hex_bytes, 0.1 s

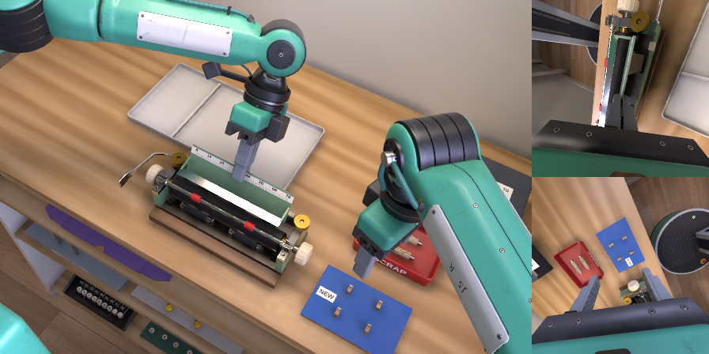R 184 621 336, 0 100 0, -75 0 -67, 70. L -5 698 513, -25 86 -44, 43 51 75, 1. Base. Camera 812, 4 81 59, 100 -5 0

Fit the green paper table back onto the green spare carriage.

8008008008008008005C97FB81280E800800800FFF800800800
